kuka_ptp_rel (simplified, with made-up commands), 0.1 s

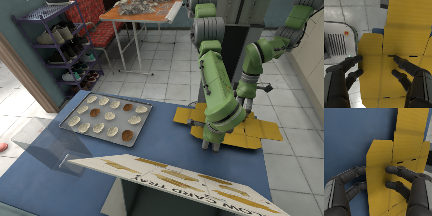R joints -14 29 33 22 138 129 -32, 525 -63 14, -34 -1 -94, -94 -1 34, 29, tips 18 -23 131, 18 23 130, -18 23 130, -18 -23 130. L joints -32 -31 43 95 133 120 -9, 372 46 20, 20 0 -98, 98 2 20, 70, tips 18 43 145, 18 -43 146, -18 -44 145, -18 42 146. Torso joints 710. Base. Camera 901 -126 555, -65 -21 -73, -26 96 -5

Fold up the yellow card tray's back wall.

R: PTP_REL {A1 -0.08, A2 -1.74, A3 2.17, A4 0.41, A5 -0.80, A6 1.23, A7 -0.65}
R: GRIP(29.7)
L: PTP_REL {A1 1.39, A2 1.80, A3 1.27, A4 -3.62, A5 -0.75, A6 4.16, A7 -3.58}
L: GRIP(69.9)
